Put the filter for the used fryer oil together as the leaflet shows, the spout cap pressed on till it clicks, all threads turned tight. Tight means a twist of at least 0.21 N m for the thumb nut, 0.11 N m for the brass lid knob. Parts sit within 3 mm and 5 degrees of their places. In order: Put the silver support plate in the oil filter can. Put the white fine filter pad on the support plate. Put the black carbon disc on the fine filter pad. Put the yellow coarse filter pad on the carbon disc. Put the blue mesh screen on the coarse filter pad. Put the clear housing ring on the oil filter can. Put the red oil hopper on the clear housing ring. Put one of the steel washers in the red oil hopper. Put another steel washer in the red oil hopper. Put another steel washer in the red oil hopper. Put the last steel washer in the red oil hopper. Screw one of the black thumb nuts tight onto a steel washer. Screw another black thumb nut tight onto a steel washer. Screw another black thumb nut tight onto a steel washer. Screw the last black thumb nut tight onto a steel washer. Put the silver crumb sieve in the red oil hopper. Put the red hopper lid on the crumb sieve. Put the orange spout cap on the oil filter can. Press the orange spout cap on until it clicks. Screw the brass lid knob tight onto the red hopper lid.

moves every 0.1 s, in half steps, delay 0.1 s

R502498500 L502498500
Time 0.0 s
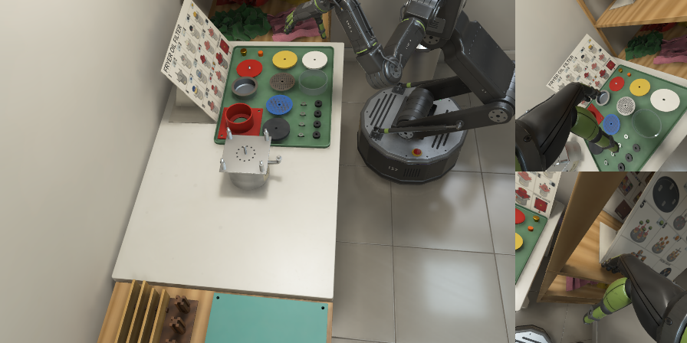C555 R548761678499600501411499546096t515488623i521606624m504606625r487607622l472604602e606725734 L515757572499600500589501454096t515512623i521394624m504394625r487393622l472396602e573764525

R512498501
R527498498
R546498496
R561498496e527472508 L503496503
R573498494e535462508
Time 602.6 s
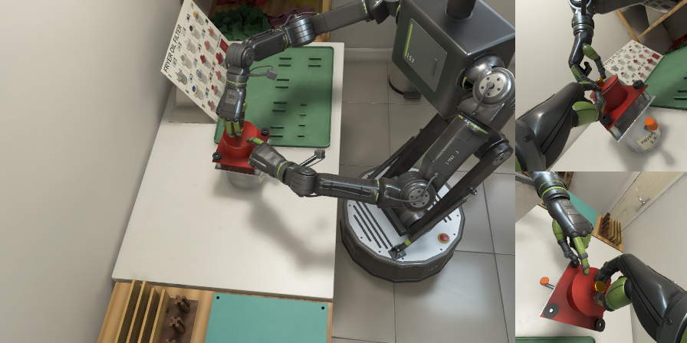C555 R460771481500600499460499408019t510529624i525561625m507564625r490540562l479540556e510748561 L473785461457581540558559444000t533422595i528390621m505460564r490462558l478463555e580771420

R502498500502552500500t510515496i498495498l500500498
R502498500500544500500t512514497i498496499m499492497r500501497l500500498 Li501510503
R504498499500526500500t513512497r500501497l500501498
Rt513511498l500501498 Li501510504
Rr500501498
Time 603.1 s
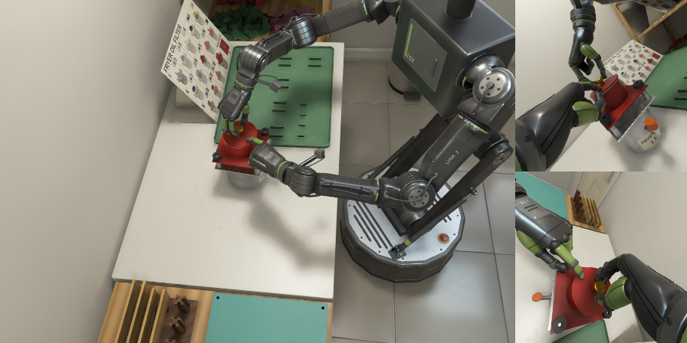C555 R460771481499600500430499428019t512529624i524562625m506564625r490541558l479540553e511751562 L473785461457581540559559444000t533422595i528390621m505460564r490462558l478463555e580770420

Rt508511498m500493498l500501499
Rt503507498i499497499m500495498 Li501510503
Rt499502500i500499500m500498500r500500501 Li501509503
Rt498498500i500502500m500501500l500499501
Rt498496500i500504500m500503500
Rt499495500i500507500m500505500
Ri500507500m500505500r500498503l500500502
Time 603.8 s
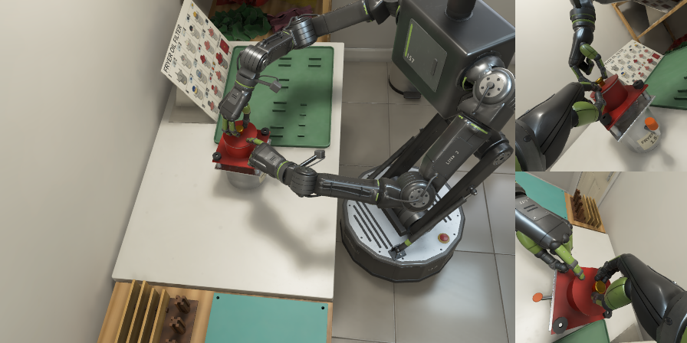C555 R460771481500600500430500428025t515526624i524565625m506567626r491541557l478540552e511751561 L473785461457581540559559444000t533422595i529389621m505460564r490462558l478463555e580771420

Rt500498500m500503500r500497503l501498503
Ri500502500r500499506l501499505 Li501509502
Rm500499500
Rr500500503l500500503 Li501510502
Rr500500502l500500502 Li501511503
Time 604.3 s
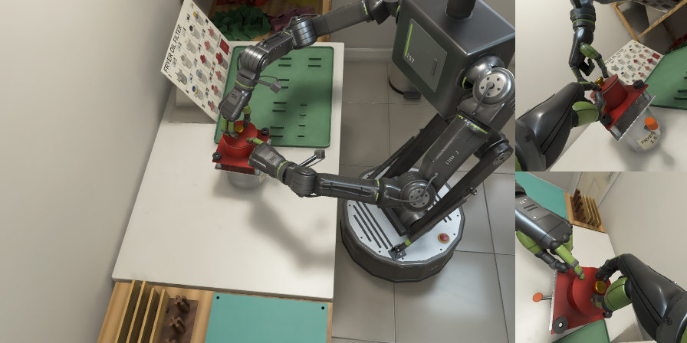C555 R460771481500600500430500428032t515523624i524570625m506570626r491539564l479539558e511751561 L473785461457581540559559444000t533422595i529389621m505460564r490462558l478463555e580771420

Rt500501500l500500502
Li500512503
Rr499501501
Li500512504
Li500511504
hold
R502498500500494500500
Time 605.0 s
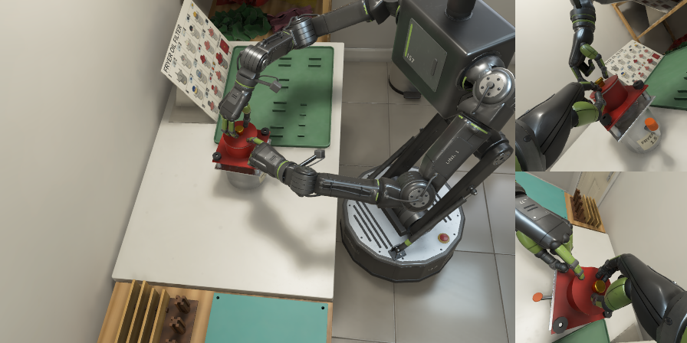C555 R460771481500600500430500428031t515524624i524570625m506570626r490540566l479539560e511751561 L473785461457581540559559444000t533422595i529391621m505460564r490462558l478463555e580770420

R502498500500482500500
R500490500500482500500
R502480500500490500500
R502476499 L506502499
R502476500 L509494498i500510503
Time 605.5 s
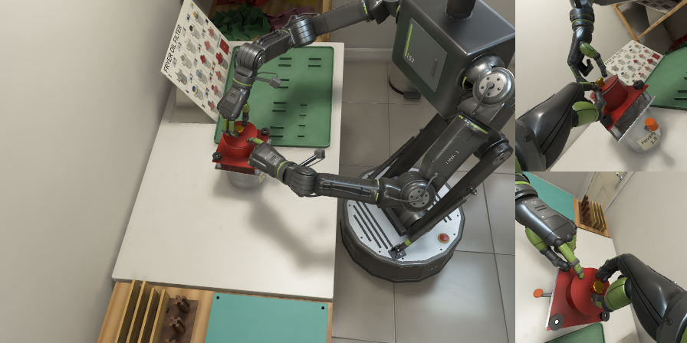C555 R460769481500600500438500422031t515524624i524570625m506570626r490540566l479539560e510749562 L473785461457581540558559444000t533422595i529391622m505460564r490462558l478463555e580770420

R502482500 L509488496
L510484494
L507486496
Li500501500
Li500495499
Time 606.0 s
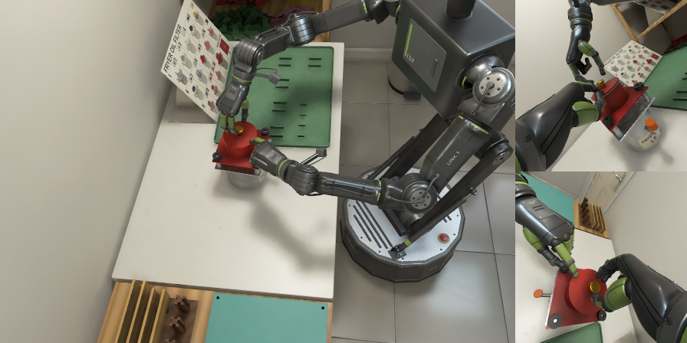C555 R460766481500600500438500421031t515524624i524570625m506570626r490540566l479539560e509748561 L474783460458582540559558443000t533422595i529399624m505460564r490462558l478463555e580770418

Li500492498
Li500492498
Li500495498
hold
hold
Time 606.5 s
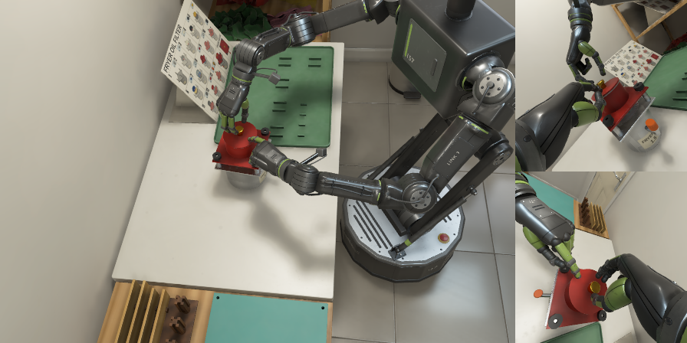C555 R460766481500600500438500421031t515524624i524570625m506570626r490540566l479539560e509748561 L474782460458582539559557443000t533422595i529391622m505460564r490462558l478463555e580769418

hold
hold
R502508500 L499506504
R502518500e501504502 L496514507
R500522500e501504502 L497518505
R500516500 L500514502
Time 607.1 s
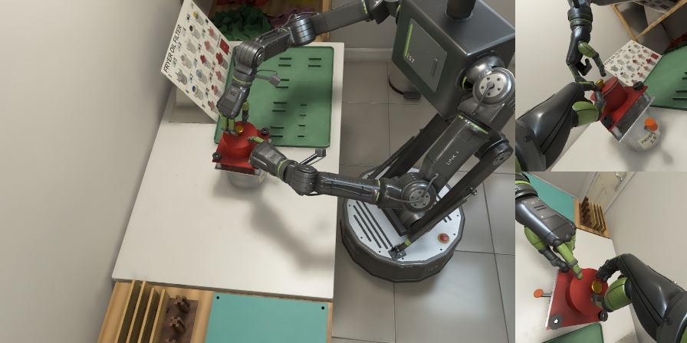C555 R460769481500600500438500421031t515524624i524570625m506570626r490540566l479539560e510748562 L474784461458582540559557443000t533422595i529390621m505460564r490462558l478463555e580770419

R502508500 L502510500
Li499503501
R502498500
Rt500505500i500495500m500494500 Li499505502
L502502500
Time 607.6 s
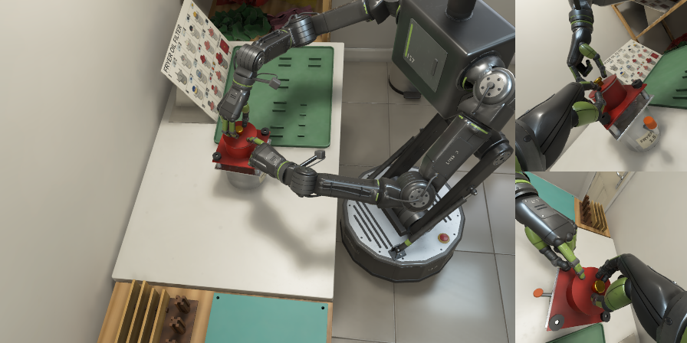C555 R459771481500600500438500421031t515524624i524570625m506570626r490540566l479539560e510749562 L473786461458581540558558443000t533422595i529387620m505460564r490462558l478463555e580771420

Rt500505500i500495500m500494499 Li499506502
Rt500502500i500495500m500499499 Li499506503
Rt500506498i499497499m500495498 Li499507503
Rt501517495i498493498m500490497r500501498l500500498
Rt501519494i498493497m500489496r500500497l501500497 Li499507503
R502498500500502500500t501517495m500490496 Li499508503
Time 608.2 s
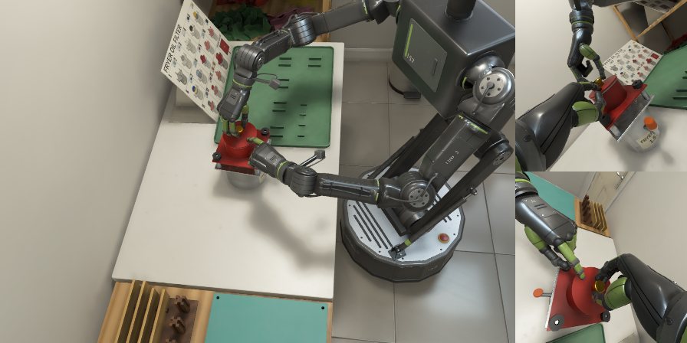C555 R459771481500600500438500421020t515529624i523564625m506565626r490541565l478539559e510749562 L473785461458581540558558443000t533422595i529388621m505460564r490462558l478463555e580771420

R502498500500504500500i499492498r500500497l501501497
R502498500500510500500i499493498r500500497 Li499507502
R502498500500518500500l500500498
R502498499500524500500t501516495r500501497l500500498 Li499508502
R502498499500530500500l500500498
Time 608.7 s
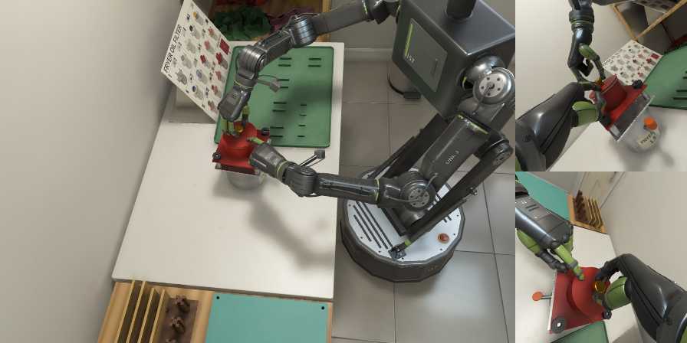C555 R459771481500600500430500428020t514529624i523563625m506565626r490540561l479540555e510750562 L473785462458581540558558444000t533422595i529388621m505460564r490462558l478463555e580771420

R502498500500530500500t504518495m499489496r500501497l500501498 Li499509503
R502498500500528500500t505520494i499493498m499488496l500501498
R502498500500520500500t507522493i499492498m499487495r500501498
R502498500500514500500i499493498l500501498 Li499509503
Rt508521493i499494498m499488495r500501499 Li500510503
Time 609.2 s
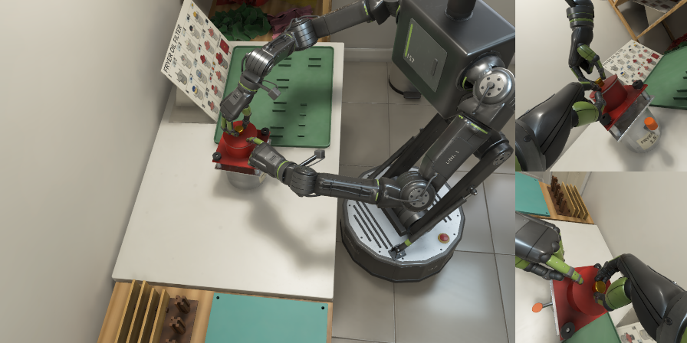C555 R460771480500600500416500446019t511529624i524562625m506565626r490542557l478541552e511751560 L473785461458581540558558444000t533422595i528389621m505460564r490462558l478463555e580770420

Rt508520494r500501499
Li500510504
hold
R500498500500504500500t509519494i499495498
R500498500500516500500t510519494 Li500510503
R502498500500530500500m500489496 Li500509503
R502498499500536500500
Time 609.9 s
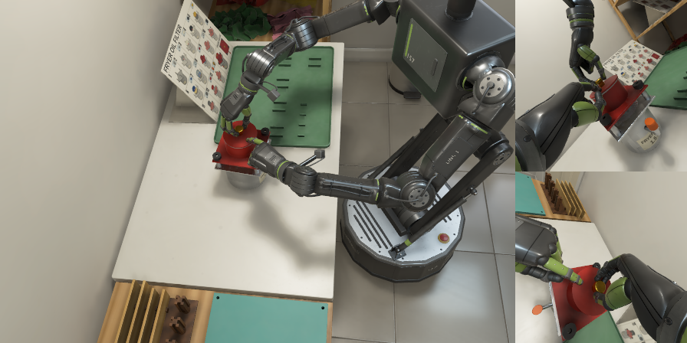C555 R459771481500600500413500451019t512529624i524562624m506564625r490543556l478542551e511751558 L473785461457581540558559444000t533422595i528390622m505460564r490462558l478463555e580770420

R503498497502536500500 Li501509503
R502498499502528500500t511520494i498494499
R503498497500516500500
Rt513520494
Li501509502
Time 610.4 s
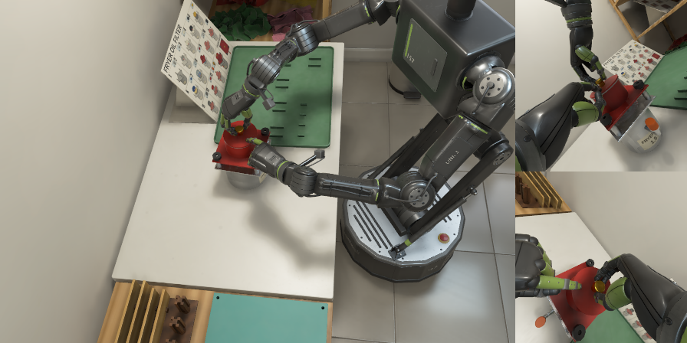C555 R459771481500600500403500475019t511530624i525562625m506564626r490543556l478542551e511751554 L473785461457581540559559444000t533422595i528390622m505460564r490462558l478463555e580770420

Rt514518494
Rt513517495i498495498m499490496
R502498499500504500500 Li502509503
R502498499500514500500t513517495
R502498499500526500500
R502498499500532500500t509519494 Li501510503
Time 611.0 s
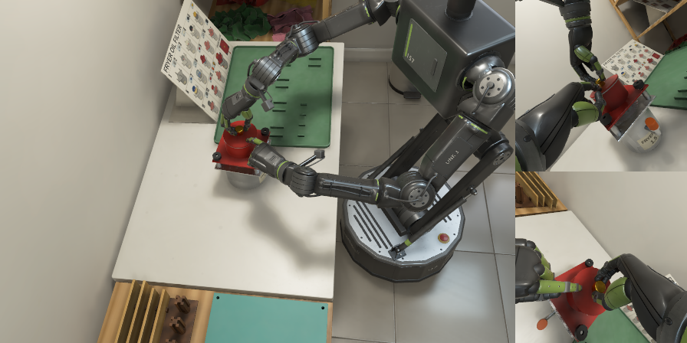C555 R460771480500600500402500482018t518530624i524562624m506565626r490543556l478542551e511751553 L473785461457581540559559444000t533422595i529389621m505460564r490462558l478463555e580770420

R502498500502528500500t502517494i499495498m500488495
R503498503502518500500t497513496m500487495
R503498505500510500500t495511497i499496499
Rt493512496m500489496
Li500511503
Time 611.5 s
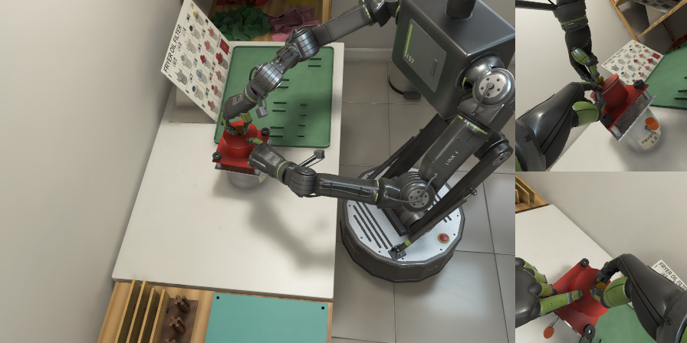C555 R459771480500600500400500500011t524536623i523559624m506565626r490543556l478542551e511751548 L473785461457581540559559444000t533422595i529390621m505460564r490462558l478463555e580770420

hold
R503500505t494510496i500497499m500490496
Rt496507497i500498499m500492497
Rt498502499i500499500m500497499
Rt500499500i500501500m500501500
Rt500497500i500503500m500503500
Rt499495501i500505500m500505500
Rt494491502i500508501r500500503l500499504
Rt491490501i500509501m500502499r500499504l500499503
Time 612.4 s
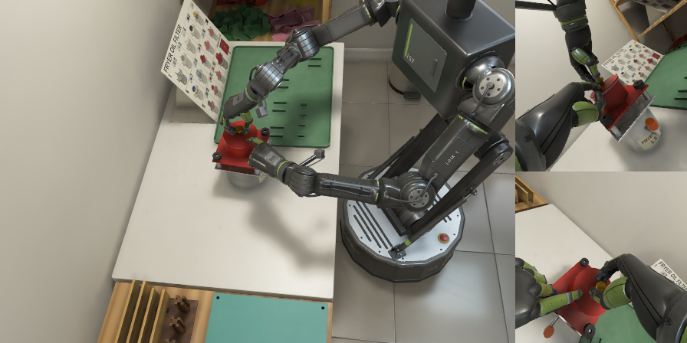C555 R459771480500600500400500501020t524532623i523564624m506569626r490543556l478542551e511751548 L473785461457581540559559444000t533422595i529390621m505460564r490462558l478463555e580770420

Rt490490501i500506501r500498507l501498506
Rt495496500i500502500r500499504l500499502
Rt499500500r500501504l501498503
Rr500500502l501499503
Rr500500502 Li500510504
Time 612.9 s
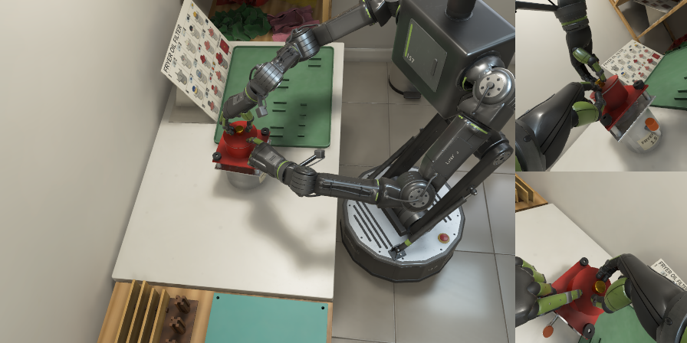C555 R459771480500600500400500500032t515523624i523570625m506570625r490542563l478539557e511751548 L473785461457581540559559444000t533422595i529391621m505460564r490462558l478463555e580770420

hold
Rr500499501l500500501
Li500509503
R501498502500494500500r500499501 Li500510503
R503498503500480500500
R503498505500462500500e496498536
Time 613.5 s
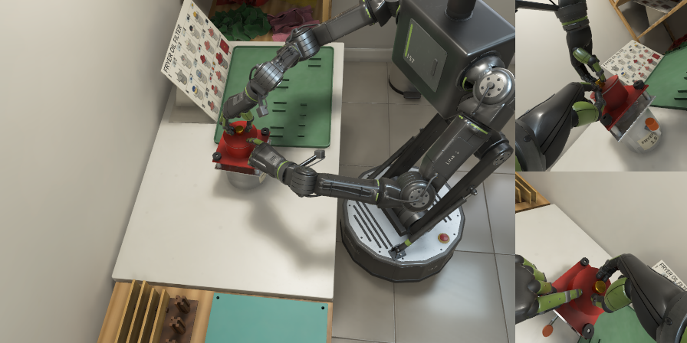C555 R460771480500600500400500497032t515524624i523570625m506570625r490540566l479538559e511751548 L473785461457581540559559444000t533422595i529390622m505460564r490462558l478463555e580770420

R503498505500444500500 Li500509502
R501496504500432500500
R501498502498430500500 Li501508502
R501498502498446500500
R502498500498474501500
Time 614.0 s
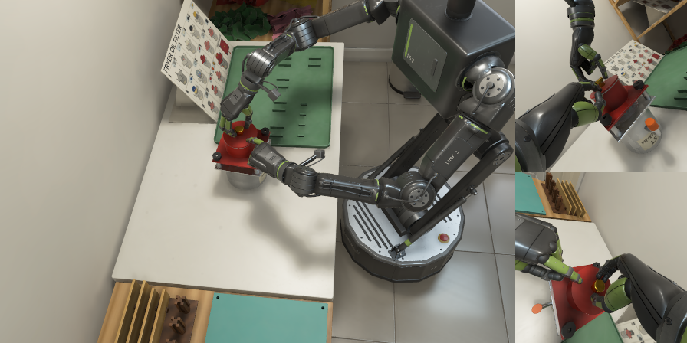C555 R460771481500600500417500444032t515524624i523570625m506570625r490540566l479538559e510751559 L473785461457581540559559444000t533422595i529390621m505460564r490462558l478463555e580771420

hold
R502498500500500500500
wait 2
Rt500509500i500491500m500496500
hold
Rt500504500i500496500m500496500
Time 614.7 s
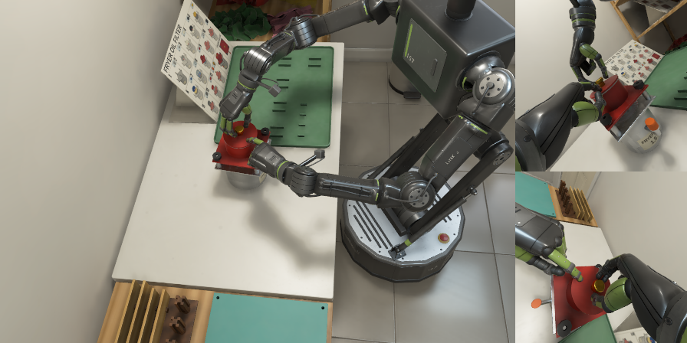C555 R459771481500600500421500439029t515525624i523569625m506570625r490540566l479538559e511751561 L473785461457581540559559444000t533422595i529390621m505460564r490462558l478463555e580771420

Rt500498500i500502500m500496500
Rm500496501
Rt500501500i500499500m500501500 Li500508503
Rt501511498i499493499m500496498r500500499l500501499
Rt501518495i499490497m500493496r500500497l501500497
Rt501514496i499492498m500494498
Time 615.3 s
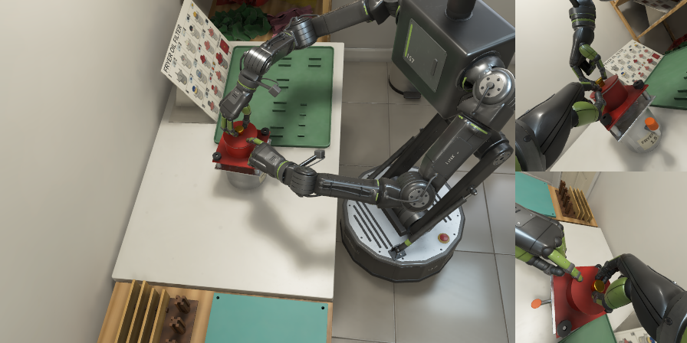C555 R460771481500600500421500439021t515529624i524565626m506565625r490540565l479539559e511751561 L473785461457581540559559444000t533422595i529390621m505460564r490462558l478463555e580771420

R502498500500502500500t501515495i499492497m500493497r500500497l501501497
R502498499500510500500t502517494i499491497m500492497r500500497l501500497
R502498499500522500500 Li500509502
R502498499500530500500t502518494r500500497l500500498
R502498499500536500500t503519494i498491498m499491497r500500497l500500498
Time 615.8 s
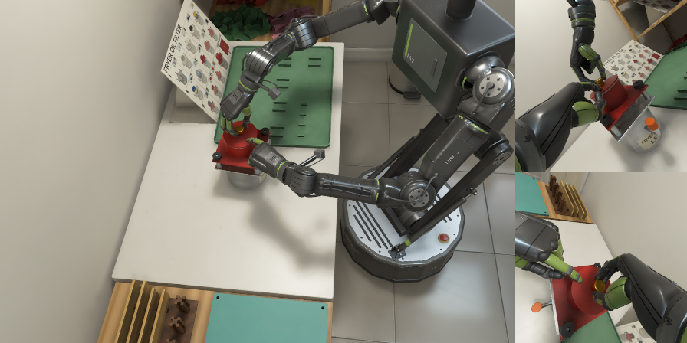C555 R460771481500600500414500448020t514530624i524564625m506565625r491540561l480539554e511751560 L473785461457581540559559444000t533422595i529390621m505460564r490462558l478463555e580771420

R502496500502538500500t505522493i498490497m499490496l500501498
R502496500502538500500t507524492i498489497m499488496r499501498
R502498500500532500500t509524491m500488495l500501499 Li501509503
R502498500500526500500t510523492 Li501510503
R502498500500516500500t512522493i497491497r500501499l500501499
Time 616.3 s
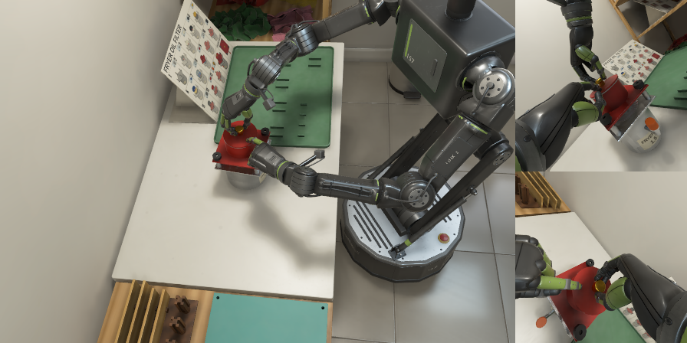C555 R460771481500600500402500478018t509531623i525562625m507565625r490541557l479540552e511751554 L473785461457581540559559444000t533422595i529390621m505460564r490462558l478463555e580771420

R502498500500508500500t513521493i497492497m499489496
Rt514520494i498493498r500501499l500501499
Rt515519494m499490496r500501499 Li501510504
Ri498493498
Rt514514496i498495498m499493498r500502499 L508502500
Rt512511497i498496499m499495498 L509494498
Rt508509498i498497499 L509488496
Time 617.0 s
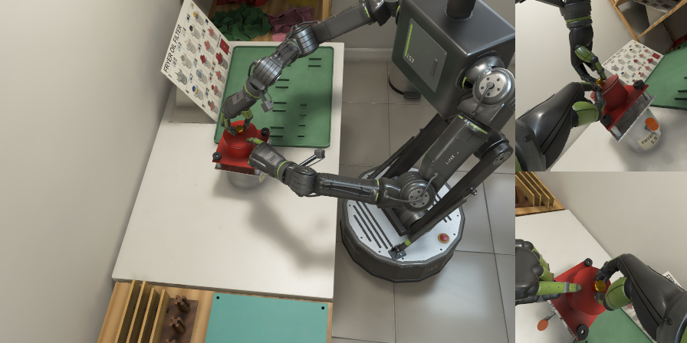C555 R460771481500600500402500483019t513530624i524563625m507566625r490542556l478541551e511751552 L473785461457581540559559444000t533422595i529390622m505460564r490462558l478463555e580771419

Rt504508498i499498499 L509484496i500508502
R501498502t502509498i499497499m500493498 L507486496i500505501
Ri499496499 Li499501500
R500498500t501510497i499495499 Li499494498
Rt500510497 Li499492497
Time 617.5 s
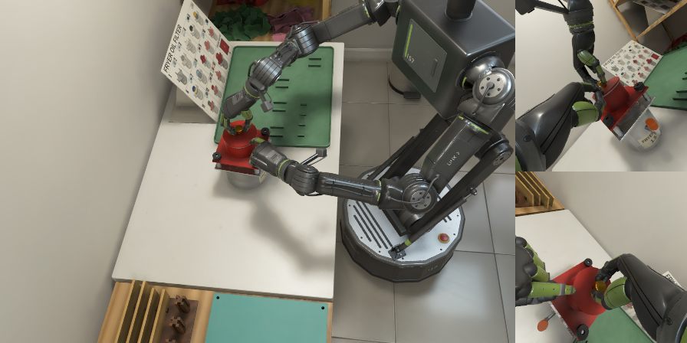C555 R460771481500600500401500483019t519531624i523564625m506566625r490543556l478541551e511751552 L474782460458582539559557443000t533422595i529399624m505460564r490462558l478463555e580770418

Li500493498
Ri500496499 L501496502i500496499
Rt499509498i500497499
hold
Rt498509498m500494498
hold
R500500498t498508497i499498499m500495498
